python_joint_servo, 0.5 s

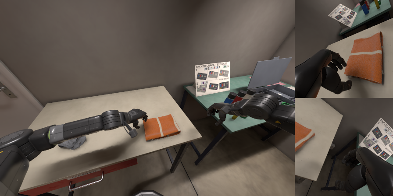R joints 80 84 -80 117 -112 57 -146, 441 -374 280, 1 0 -100, 100 9 1, 50, tips 15 14 124, 21 79 126, 4 79 125, -12 80 122, -28 82 110. L joints 65 42 -78 119 37 -52 43, 454 26 231, 19 -18 -97, -72 64 -26, 40, tips 15 -19 124, 21 -75 125, 4 -74 125, -12 -75 122, -28 -76 109. Torso joints 305. Base. Camera 94 -3 713, 78 -1 -63, -2 -100 0
right.servo_j([1.394, 1.465, -1.398, 2.047, -1.954, 0.986, -2.543])
right.gripper.move(0.050)
right.move_thumb(0.015, 0.014, 0.124)
right.move_index(0.021, 0.079, 0.126)
right.move_middle(0.004, 0.079, 0.125)
right.move_ring(-0.012, 0.080, 0.122)
right.move_little(-0.028, 0.082, 0.110)
left.servo_j([1.132, 0.727, -1.356, 2.077, 0.644, -0.901, 0.755])
left.gripper.move(0.040)
left.move_thumb(0.015, -0.019, 0.124)
left.move_index(0.021, -0.075, 0.125)
left.move_middle(0.004, -0.074, 0.125)
left.move_ring(-0.012, -0.075, 0.122)
left.move_little(-0.028, -0.076, 0.109)
torso.move(0.305)
base.move(0.000, 0.000, 0.000)

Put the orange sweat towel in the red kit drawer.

right.servo_j([1.395, 1.466, -1.397, 2.047, -1.953, 0.987, -2.544])
right.move_thumb(0.015, 0.014, 0.125)
right.move_little(-0.028, 0.082, 0.109)
left.servo_j([0.899, 1.011, -1.250, 2.336, 0.233, -1.019, 1.126])
left.move_thumb(0.015, -0.019, 0.125)
